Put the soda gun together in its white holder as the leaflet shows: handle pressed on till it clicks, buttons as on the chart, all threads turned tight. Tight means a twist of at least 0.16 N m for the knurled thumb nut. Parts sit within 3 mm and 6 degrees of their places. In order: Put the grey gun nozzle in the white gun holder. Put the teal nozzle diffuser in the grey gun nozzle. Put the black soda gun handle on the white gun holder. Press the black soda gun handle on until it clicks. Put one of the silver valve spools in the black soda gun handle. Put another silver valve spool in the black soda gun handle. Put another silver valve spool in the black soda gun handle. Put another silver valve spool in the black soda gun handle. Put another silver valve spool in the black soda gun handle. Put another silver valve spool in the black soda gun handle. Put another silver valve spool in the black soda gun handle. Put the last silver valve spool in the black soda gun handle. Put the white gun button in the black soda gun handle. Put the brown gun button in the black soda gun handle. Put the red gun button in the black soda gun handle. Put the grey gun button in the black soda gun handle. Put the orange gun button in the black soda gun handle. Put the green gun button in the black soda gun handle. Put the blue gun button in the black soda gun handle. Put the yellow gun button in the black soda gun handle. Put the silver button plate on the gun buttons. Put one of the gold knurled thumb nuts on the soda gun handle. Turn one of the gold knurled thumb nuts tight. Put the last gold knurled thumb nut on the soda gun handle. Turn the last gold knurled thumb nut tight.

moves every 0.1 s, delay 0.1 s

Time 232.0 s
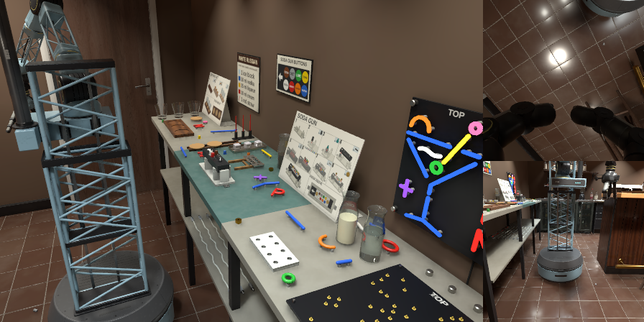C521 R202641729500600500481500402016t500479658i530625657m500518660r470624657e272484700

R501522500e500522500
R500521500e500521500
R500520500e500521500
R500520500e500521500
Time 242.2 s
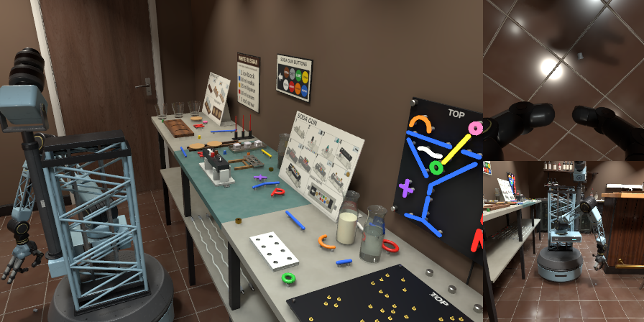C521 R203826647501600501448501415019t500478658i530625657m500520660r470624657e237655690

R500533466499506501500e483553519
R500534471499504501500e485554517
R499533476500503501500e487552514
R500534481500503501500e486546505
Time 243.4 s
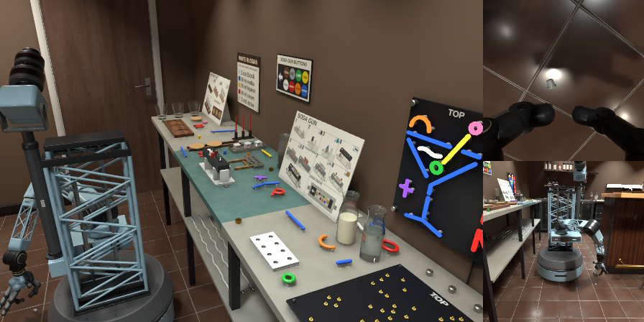C521 R203856629500600500441500419019t500478658i530625657m500520660r470624657e227698700

R501503501501499501500
R502510503503495504500
R504518504505491508500
R505520505507489510500
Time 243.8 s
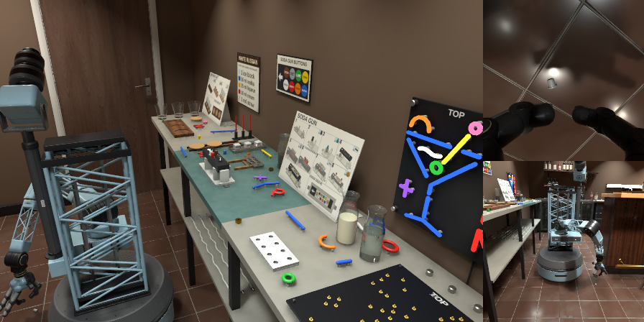C521 R204860630494600503446500416019t500478658i530625657m500520660r470624657e226701699

R505519505507488511500
R504518505506488512500
R504518505506488512500
R504519505505488512500
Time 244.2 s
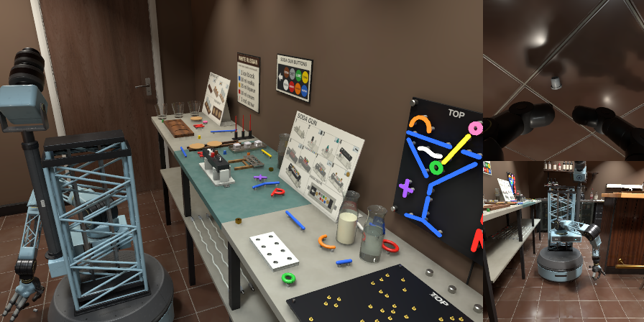C521 R205868633478597509461500408019t500478658i530625657m500520660r470624657e225711699

R505519505505489512500
R504519505503491511500
R504517504502493508500
R502510503
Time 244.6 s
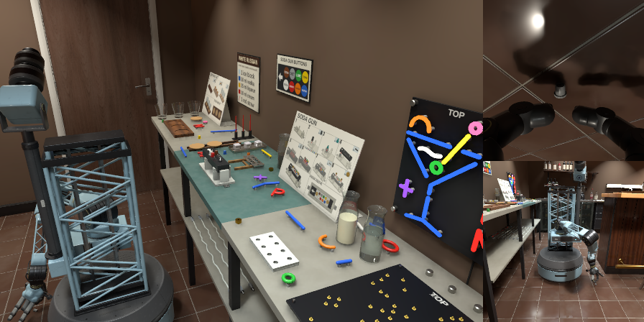C521 R207876634463593509475500403019t500478658i530625657m500520660r470624657e228723703

hold
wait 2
R500501500
R500503500
R500505500
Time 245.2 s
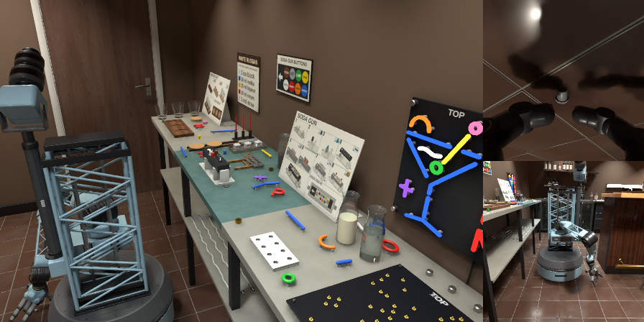C521 R207877635463592509475500403019t500478658i530625657m500520660r470624657e228725703

R500506500
R500506500
R500506500
R500506500
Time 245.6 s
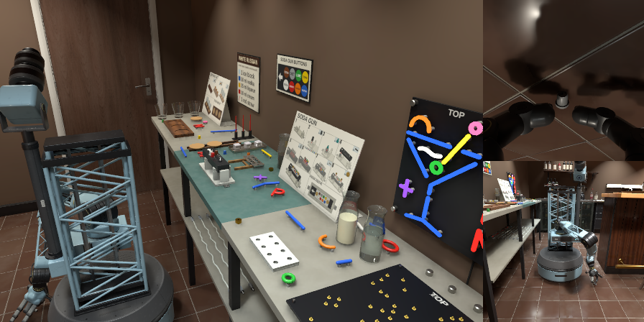C521 R207879635463592509475500403019t500478658i530625657m500520660r470624657e228727703

R500506500
R500505500
R500505500
R500506500
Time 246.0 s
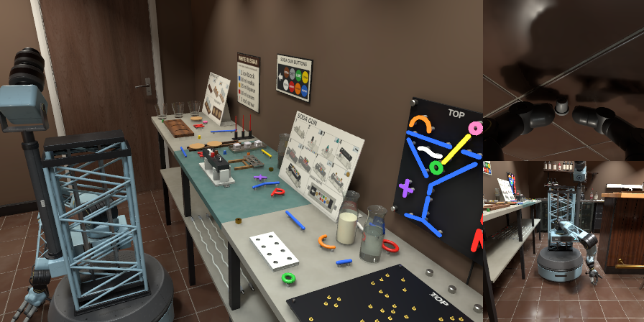C521 R207882635463592509475500403019t500478658i530625657m500520660r470624657e228729702

R500506500
R500505500
hold
R500502500501500500500
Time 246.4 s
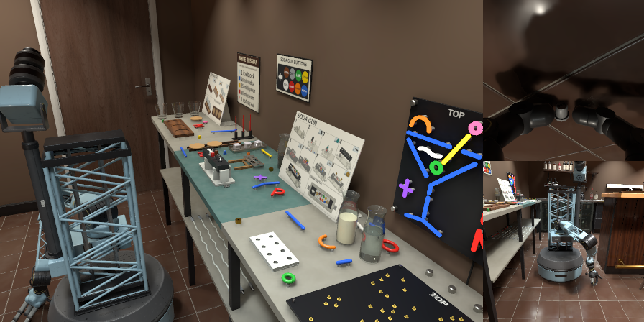C521 R206883635462592509475499403019t500478658i530625656m500520660r470624657e229731703

hold
hold
Rt500503500m500497500
Rt500505500m500495500
hold
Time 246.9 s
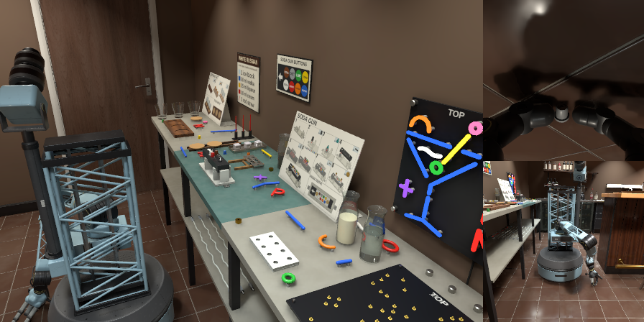C521 R206884635462592508475499403015t500479658i530626656m500518660r470624657e229731703

Rt500504500m500495500
Rt500503500m500495500
Rt500499499m500499499
Rt500501498i500495504m500496497r500498502
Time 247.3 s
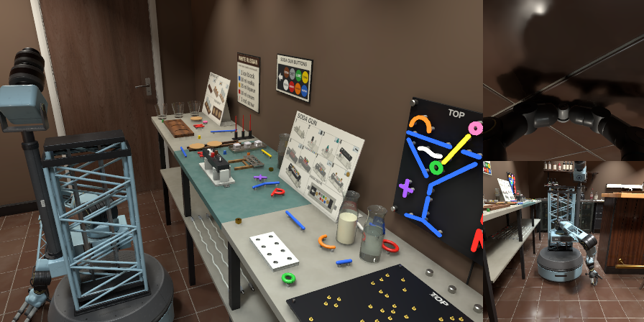C521 R206884635462592508475499403010t500482658i530626656m500515661r470624657e229731703

Rt500502498i500493506m500495496r500493506
Rr500491508
R501501500t500504499i500493506m500495498r500491507
Ri500493506r500491507
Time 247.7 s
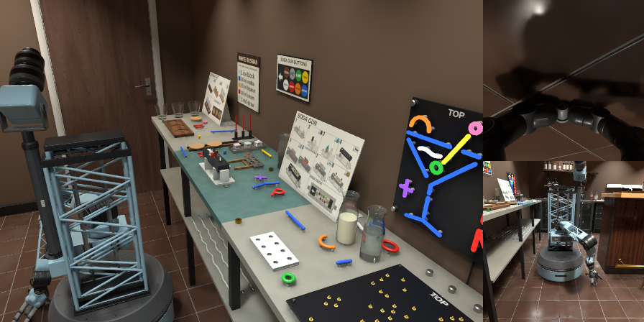C521 R206883634462592508475498403011t500481658i530625657m500515660r470618663e229731703

Rt500504498i500493506r500493505
Rm500494497
R500500500500500500500
Ri500493506r500499501
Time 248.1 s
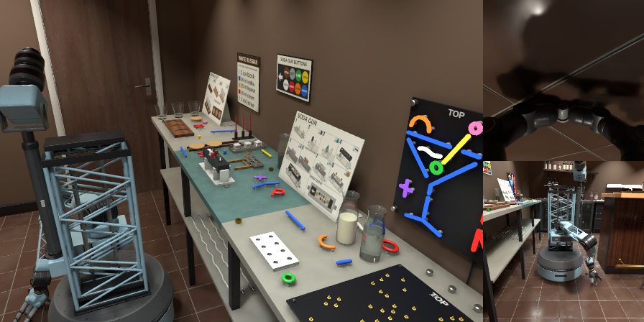C521 R206883634462592508475498403010t500482658i530624658m500515660r470608670e230731704

Ri500492506r500498501
hold
Ri500492506r500500499
Rt500503499i500495504m500495498r500503498
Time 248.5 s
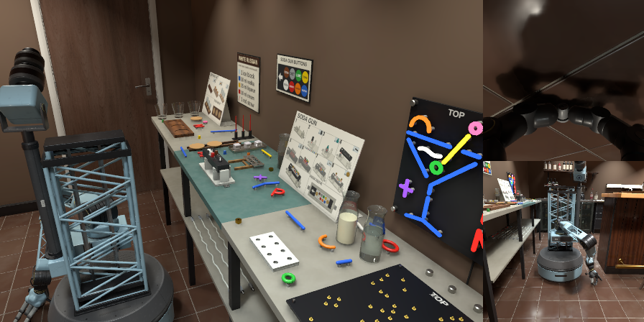C521 R206883634462592507475497403010t500482658i530621660m500515660r470603674e230731704

Rt500501499i500498501m500498499r500504498
Rt500499500i500501500m500501500
Rr500503498
Rt500498500i500499501m500502500
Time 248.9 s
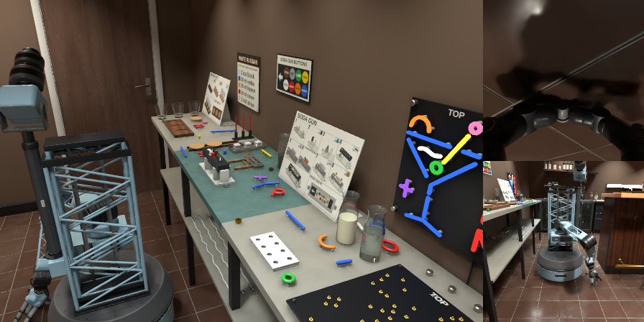C521 R206883634462592507475497403011t500481658i530623658m500516660r470605672e230731704

Ri500499501
Rt500497500m500503500r500501499
Rt500498500i500498501r500501500
Ri500499500r500500501
Ri500499501r500501500
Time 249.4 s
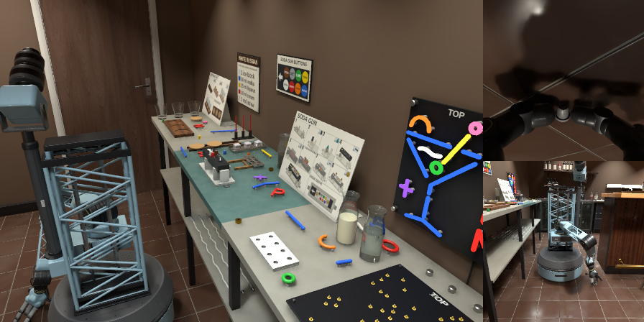C521 R206883634462592507475497403017t500478658i530623658m500519660r470607671e230731704

Ri500498502
hold
Ri500497503
hold
hold
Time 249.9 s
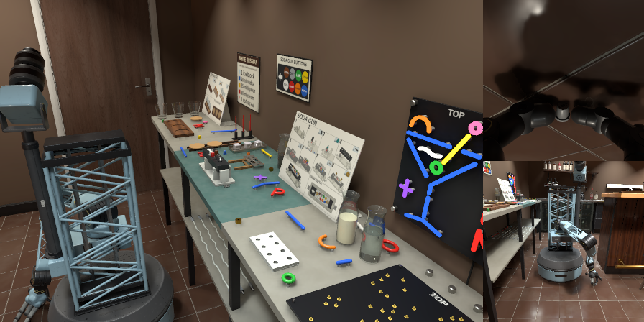C521 R206883634462592507475497403017t500478658i530623659m500519660r470607671e230731704

R502502501504500500500i500499500
R503503501506500500500i500498501
Ri500497503
hold
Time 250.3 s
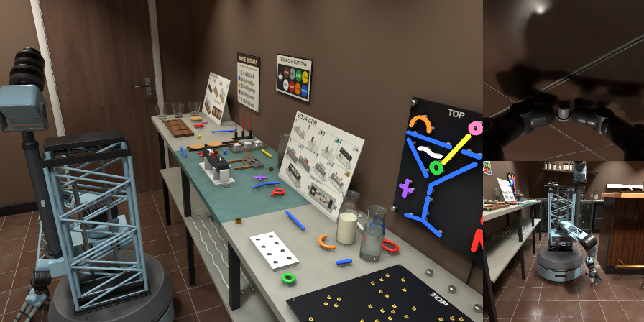C521 R207883635462592509474499403017t500478658i530623658m500519660r470607671e229731703

Ri500497502
Ri500496503
Rt500502500i500499500m500498500r500516488
Rt500505500i500501499m500495500r500518486
Ri500502498m500495500
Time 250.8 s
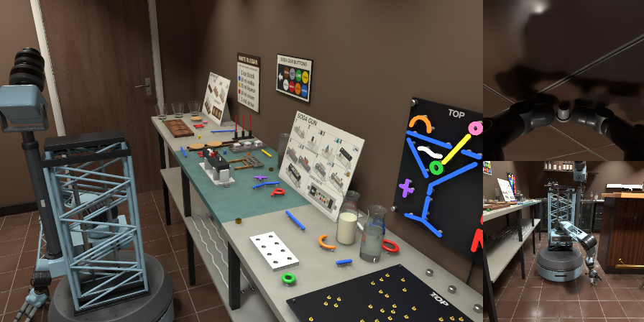C521 R207883635462592509474498404016t500479658i530623659m500518660r470614666e229731703

Rt500504500m500495500
Rt500504500m500495500
Rt500501500m500499500
Rt500500499i500501500m500497498
